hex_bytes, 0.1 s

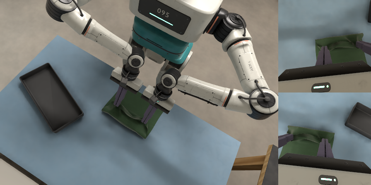R 3 853 293, -24 88 -40, -86 0 51, 2. L 131 853 217, -24 89 -39, -85 0 52, 2. Base. Camera 906, 11 92 38, 99 -12 0

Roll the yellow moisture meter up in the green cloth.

800800800800800800CC8800800800800800800CCB800800800
